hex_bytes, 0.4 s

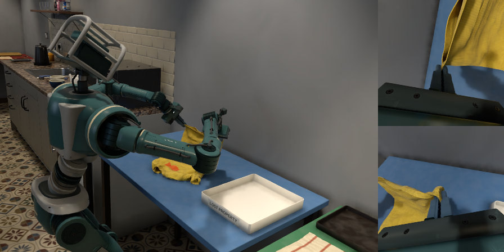R 171 526 1454, 30 64 71, 92 0 -39, 3. L -4 535 1678, 62 70 35, -56 71 -43, 2. Base. Camera 1507, 2 31 95, 100 -5 0

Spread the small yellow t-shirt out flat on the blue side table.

79294BB7578D80F87CF5379F7FCBA980A7E8804FC8800800800
